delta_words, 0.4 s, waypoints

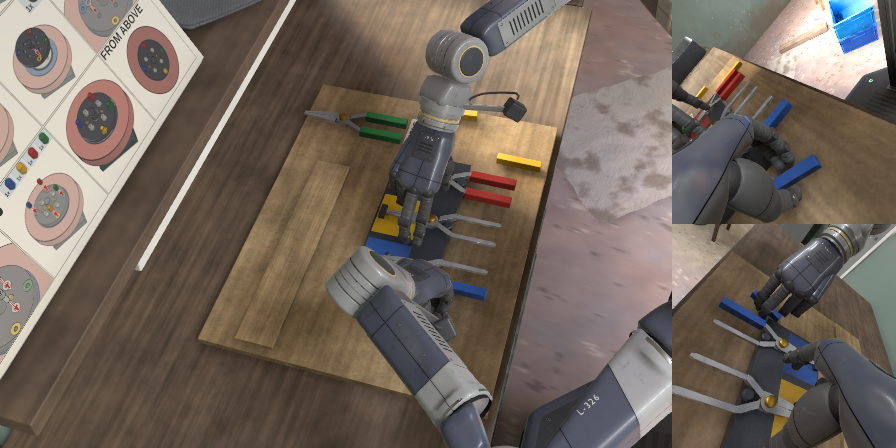R 89 1032 873, 0 100 1, -47 1 -88, 96, tips 15 -12 123, 23 105 125, 6 106 126, -10 40 66, -21 39 60. L 74 1066 696, 0 100 0, -63 0 -77, 24, tips 15 -28 125, 23 -66 125, 7 -66 126, -10 -40 66, -21 -39 59. Base. Camera 1094, -4 77 64, 100 5 0

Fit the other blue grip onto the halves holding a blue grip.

R tipaway 0 close 21t500516501i501487501m500487500l500500500 L close 13t500492500i500506500m500508500r500500500l500500500 B500501500
